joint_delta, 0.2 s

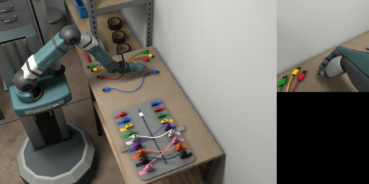R joints -91 47 106 -35 67, 9 677 47, -57 59 -57, 72 69 0, 0, tips 15 38 125, 16 55 125, 6 44 74. Torso joints 563. Base. Camera 1291 121 1434, -60 25 -76, 38 92 0

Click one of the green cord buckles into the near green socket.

R501500501499500500t500500500i499500500m499500500 B463500500
